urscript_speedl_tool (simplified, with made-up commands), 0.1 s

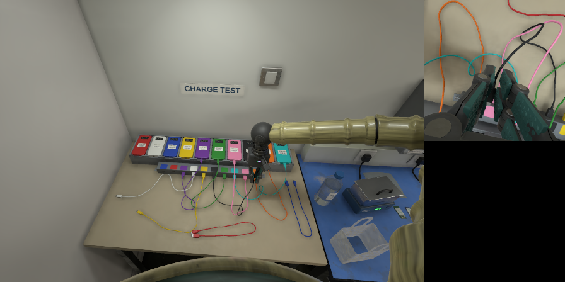R 185 743 528, -1 99 -12, -100 0 7, 11. Base. Camera 1676, 0 70 71, 100 0 0

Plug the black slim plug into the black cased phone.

speedl(in_tool([-0.216, -0.009, 0.071, 0.00, 0.00, 0.00]), a=5)
rq_move(255)
set_base([0.000, 0.000, 0.00])
